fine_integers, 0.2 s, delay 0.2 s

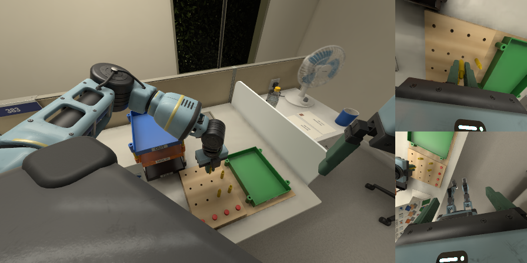R 347 -116 454, 0 0 -100, 0 -100 0, 110. L 445 182 115, 2 1 -100, 80 -61 1, 13. Base. Head 32 44. Camera 128 43 658, 61 38 -69, 53 -85 0
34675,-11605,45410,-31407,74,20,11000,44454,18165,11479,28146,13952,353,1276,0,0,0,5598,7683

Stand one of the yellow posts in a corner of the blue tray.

34652,-11590,45431,-31412,75,14,11000,44168,23605,20065,28166,13968,304,0,-4,-2,0,5593,7682
